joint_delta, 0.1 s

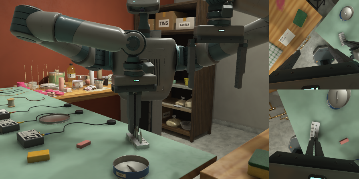R joints 109 24 -104 110 -76 79 -114, 534 -61 936, 0 0 -100, 29 -96 0, 6. L joints 114 37 -91 103 -68 98 -112, 561 174 1078, 0 0 -100, 0 -100 0, 128. Torso joints 617. Camera 1249 -84 1184, -98 3 -17, 3 100 1

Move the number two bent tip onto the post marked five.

R500501500500501501499510
